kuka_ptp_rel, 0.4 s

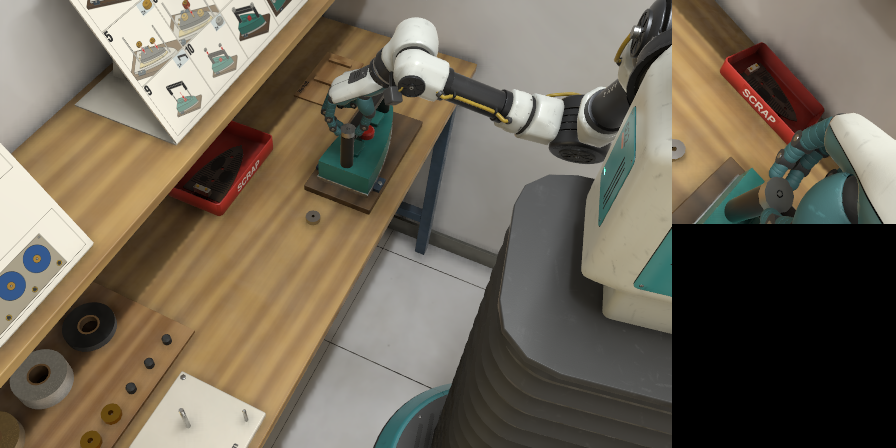R joints 2 28 112 26 -74 6, 451 -336 169, 0 0 -100, 100 7 0, 22, tips 15 27 123, 24 65 125, 6 65 123, -10 40 61, -20 39 55. Torso joints 457. Base. Camera 231 534 1035, 16 -59 -79, -96 -28 1

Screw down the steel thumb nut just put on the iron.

PTP_REL {A1 2.48, A2 -12.40, A3 -1.67, A4 -26.11, A5 -6.62, A6 19.89}
GRIP(7.1)
SET_thumb({thumb_x 0.2, thumb_y 1.6, thumb_z -0.3})
SET_index({index_x -0.1, index_y -2.8, index_z 0.1})
SET_middle({middle_x 0.3, middle_y -1.8, middle_z 0.6})
SET_ring({ring_x 0.2, ring_y 0.8, ring_z -3.1})
SET_little({little_x -1.1, little_y 1.5, little_z -2.6})
